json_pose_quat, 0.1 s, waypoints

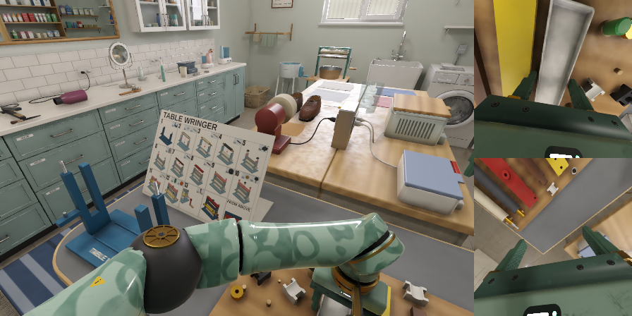R 499 -462 288, -1 0 -100, 87 50 -1, 110. L 422 -186 33, 1 1 -100, 52 85 1, 63. Base. Head 1 31. Camera 187 1 525, 86 1 -51, 1 -100 0
{"right": {"position": [0.499, -0.462, 0.288], "rotation": [0.003, -0.501, -0.865, 0.004], "gripper": 0.110}, "left": {"position": [0.422, -0.186, 0.033], "rotation": [0.002, 0.270, 0.963, 0.006], "gripper": 0.063}, "base": [0.000, 0.000, 0.000], "head": [0.015, 0.534]}

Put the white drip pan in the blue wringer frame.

{"right": {"position": [0.499, -0.462, 0.287], "rotation": [0.000, -0.501, -0.865, 0.006]}, "left": {"position": [0.422, -0.186, 0.029], "rotation": [0.000, 0.276, 0.961, 0.005]}, "head": [0.013, 0.537]}
